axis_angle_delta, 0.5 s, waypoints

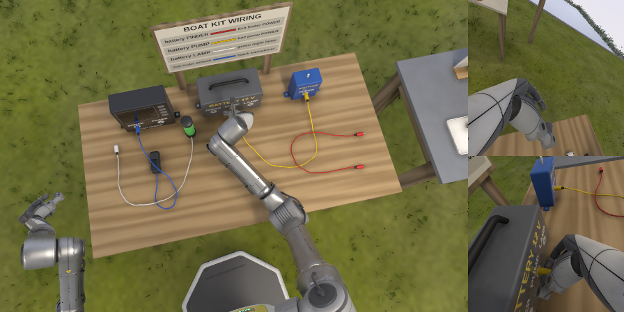R 766 -238 40, 67 29 -69, -15 -85 -50, 4, tips 17 35 121, 19 63 123, 7 49 68, -11 46 60. L 620 395 217, 72 -45 -53, -21 -87 45, 16, tips 16 -28 122, 18 -73 124, 7 -47 80, -11 -43 72. Base. Camera 288 -77 1257, 25 -9 -97, -33 -94 0

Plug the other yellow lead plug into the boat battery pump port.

right position: -0.2 0.0 0.2; rotation: -0.81 0.59 0.01 0.1; gripper: 1.8; thumb: -0.1 -0.9 0.0; index: -0.1 1.1 0.0; middle: 0.0 -0.1 0.6; ring: 0.0 -0.3 0.6
left position: 4.6 -7.9 -6.8; rotation: 0.95 -0.17 0.26 13.7; gripper: 1.6; thumb: 0.0 -0.1 0.0; index: -0.1 0.0 0.0; middle: -0.1 0.0 0.0; ring: 0.0 0.1 -0.1
